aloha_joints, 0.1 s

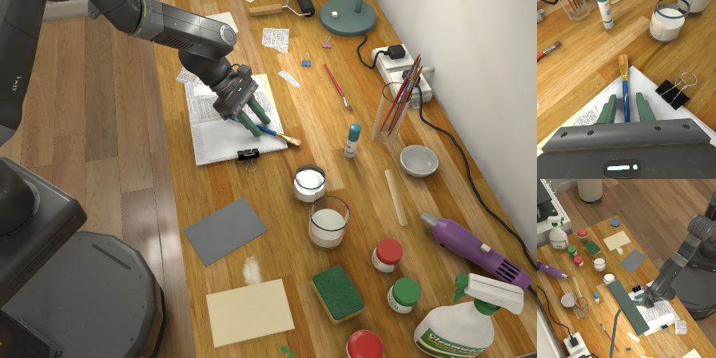R joints 29 50 77 124 -42 96, 548 -371 23, 5 -66 -75, -100 -8 0, 34. Torso joints 356. Camera -77 -783 871, 48 30 -82, 53 -85 0
[0.506, 0.874, 1.343, 2.160, -0.730, 1.677, 0.31, 0.356]

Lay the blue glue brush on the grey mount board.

[0.506, 0.874, 1.344, 2.160, -0.730, 1.677, 0.25, 0.356]
